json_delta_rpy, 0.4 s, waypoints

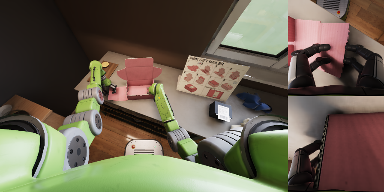R 575 -77 18, 54 2 -84, -6 100 -1, 5, tips 19 -16 129, 18 5 126, -18 5 129, -18 -16 128. L 544 291 13, -32 -25 -91, -20 96 -20, 32, tips 18 28 131, 18 -20 129, -18 -19 126, -18 21 129. Base. Head 0 60. Camera 95 2 745, 50 0 -87, 0 -100 0

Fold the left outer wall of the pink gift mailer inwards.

{"right": {"position": {"x": -0.6, "y": -0.4, "z": -14.5}, "rotation": {"roll": 0.8, "pitch": 0.3, "yaw": -0.1}, "grip": 0.00, "thumb": {"thumb_x": -0.3, "thumb_y": 14.9, "thumb_z": -8.0}, "index": {"index_x": 0.0, "index_y": -15.9, "index_z": -10.8}, "middle": {"middle_x": 0.0, "middle_y": -22.6, "middle_z": -15.8}, "ring": {"ring_x": 0.0, "ring_y": 20.4, "ring_z": -11.9}}, "left": {"position": {"x": -8.1, "y": -3.5, "z": -2.9}, "rotation": {"roll": -1.8, "pitch": -2.7, "yaw": -14.7}, "grip": 0.28, "thumb": {"thumb_x": 0.0, "thumb_y": -1.0, "thumb_z": -1.0}, "index": {"index_x": 0.0, "index_y": -3.2, "index_z": 1.0}, "middle": {"middle_x": 0.0, "middle_y": -4.4, "middle_z": 3.2}, "ring": {"ring_x": 0.0, "ring_y": 2.1, "ring_z": 0.2}}, "base": {"forward": 0.1, "left": 0.1, "turn_left": 0.0}}
